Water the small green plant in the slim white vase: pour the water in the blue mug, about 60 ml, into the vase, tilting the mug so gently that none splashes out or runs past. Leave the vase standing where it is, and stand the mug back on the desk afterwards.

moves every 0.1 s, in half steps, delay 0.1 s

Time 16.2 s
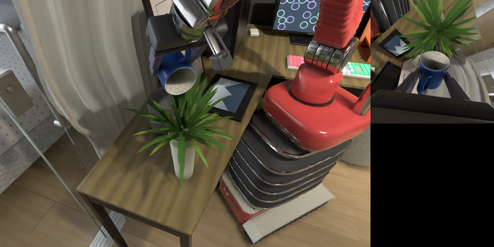C545 R490566366474578557409500459077

hold
hold
hold
hold
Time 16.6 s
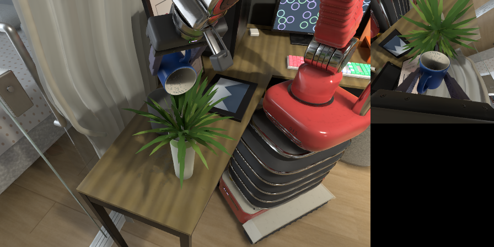C545 R490566366474578557409500459077

hold
hold
hold
hold
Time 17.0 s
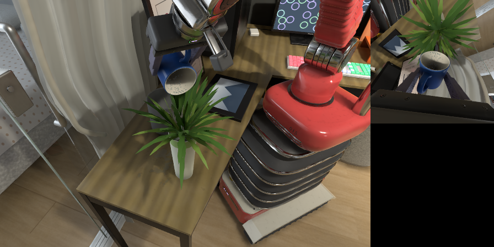C545 R490566366474578557409500459077

hold
hold
hold
hold
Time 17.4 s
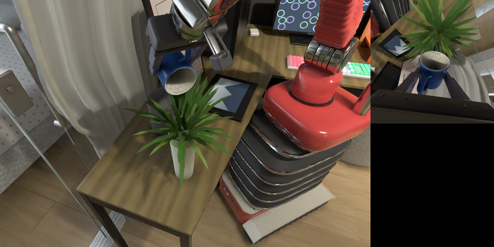C545 R490566366474578557409500459077

hold
hold
hold
hold
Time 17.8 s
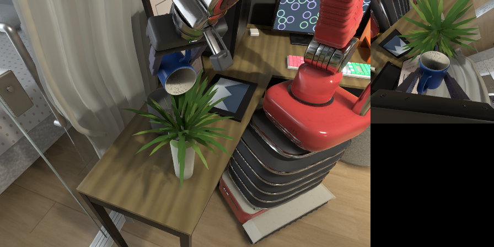C545 R490566366474578557409500459077

hold
hold
hold
hold
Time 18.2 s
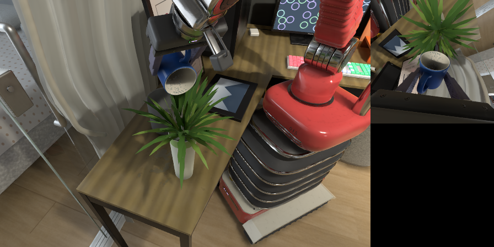C545 R490566366474578557409500459077

hold
hold
R500488504494500499500
R497476508485500496500
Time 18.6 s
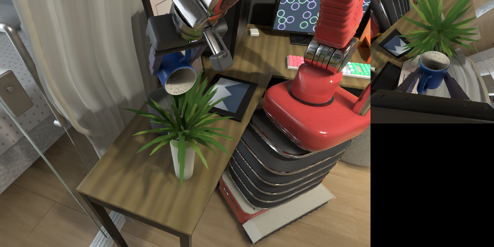C545 R490566366474578557409500459077

R496464515479500490500
R494458517475500489500
R494450517470502487500
R494444521466502486500
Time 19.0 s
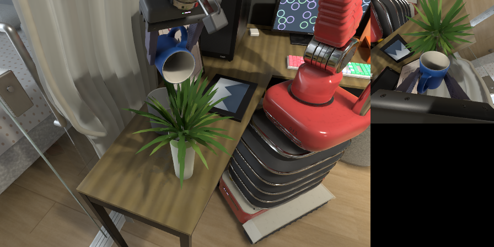C545 R488560369480587544409500459077

R499448526466500484500
R506458534464498484500
R521482546464500482500
R536506558464502480500
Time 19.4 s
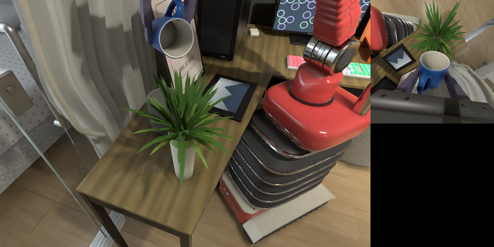C545 R489551375491597521409500458077

R551528565466502480500
R560542568466504482500
R566552567466506486500
R567558563466508487500
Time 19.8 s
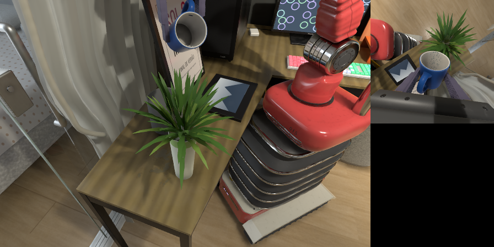C545 R499558388504600496408503460077

R566564557469508491500
R564572553471510491500
R561576548473510493500
R557582542473510495500
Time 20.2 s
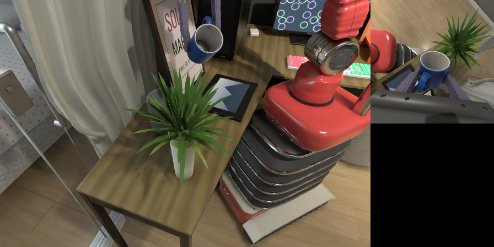C545 R512572399509596473406500466077

R552588535474510497500
R545592529474512497500
R539596524474512497500
R532600521474512497500
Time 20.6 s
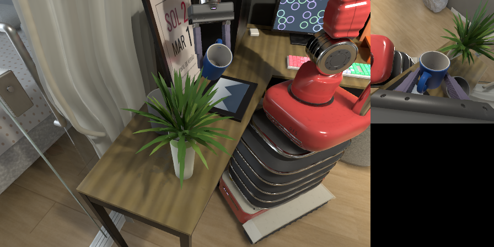C545 R521591406509589455403496474077

R528602515472514497500
R525602507471516495500
R522602498469518495500
R517600488467518495500
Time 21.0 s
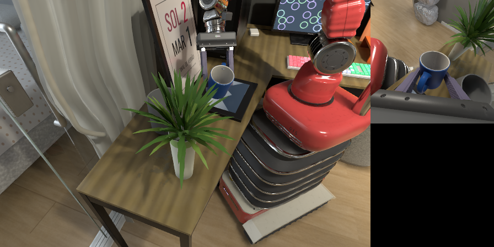C545 R527612408505577437401495486077

R510590477467520495500
R502580464467522495500
R495572452469522493500
R489568449471520493500
